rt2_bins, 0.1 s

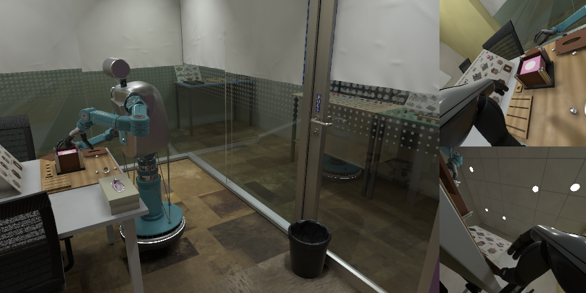R 507 -324 777, 78 55 -29, 24 17 96, 28, tips 15 25 124, 21 69 125, 4 69 125. L 419 252 951, 0 0 -100, -70 71 0, 96, tips 15 29 113, 22 -122 114, 4 -123 115. Base. Camera 530 2005 1517, -45 -82 -34, -87 49 -2

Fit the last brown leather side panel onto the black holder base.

0 128 129 128 127 127 128 175 128 128 128 128 128 128 128 128 128 128 128 128 128 128 128 0 128 128 128 128 128 128 128 128 128 128 128 128
